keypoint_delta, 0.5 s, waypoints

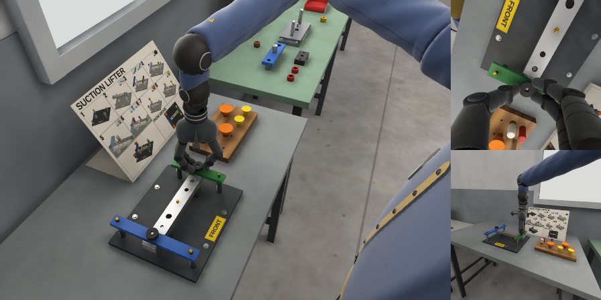R -78 750 695, -2 100 -1, -100 -2 2, 20, tips 0 -22 175, 15 21 178, -15 20 177. Base. Camera 856, 0 71 71, 100 0 0

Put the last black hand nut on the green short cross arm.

R499499498508500487495501520t500495501i500506500m500506500 B501500500
